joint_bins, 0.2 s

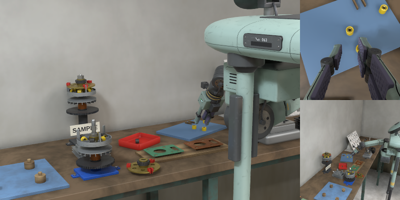R joints 94 104 -88 127 -108 57 54, 711 -208 867, 62 -10 -78, -17 -99 -1, 28. Torso joints 585. Base. Camera -822 1003 1377, 83 -52 -21, -54 -84 -3

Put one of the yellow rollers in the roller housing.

128 127 126 121 128 127 125 60 128 128 128 128
